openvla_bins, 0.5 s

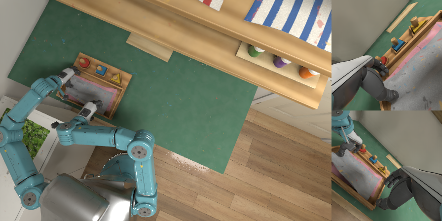R -340 7 933, 0 11 99, 41 -91 10, 47, tips 15 16 125, 21 78 125, 4 78 125. L -497 -169 1060, -7 10 99, -40 91 -12, 59, tips 15 -10 124, 21 -84 126, 4 -84 125. Base. Camera 1932, 0 -11 -99

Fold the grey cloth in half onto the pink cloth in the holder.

128 128 128 128 128 128 125 128 128 128 128 128 128 128 128 128 122 128 86 128 130 128 159 128 128 128 128 128 128 128 128 128 128 128 128
